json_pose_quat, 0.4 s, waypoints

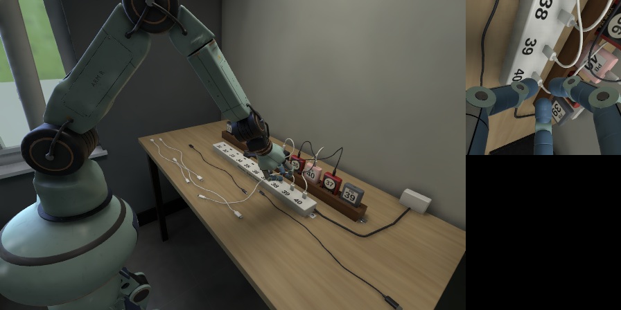R 562 -207 132, 60 -11 -79, 78 -12 61, 14, tips 0 -15 147, 13 7 146, -13 7 146. Base. Camera 29 -621 556, 53 70 -48, 81 -59 3
{"arm": {"position": [0.562, -0.207, 0.132], "rotation": [0.251, 0.722, 0.612, 0.203], "gripper": 0.014, "thumb": [0.000, -0.015, 0.147], "index": [0.013, 0.007, 0.146], "middle": [-0.013, 0.007, 0.146]}, "base": [0.000, 0.000, 0.000]}

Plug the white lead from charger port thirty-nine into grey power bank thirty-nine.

{"arm": {"position": [0.486, -0.160, 0.134], "rotation": [0.157, 0.843, 0.513, 0.035], "gripper": 0.013, "thumb": [0.000, -0.015, 0.146], "middle": [-0.012, 0.007, 0.146]}}
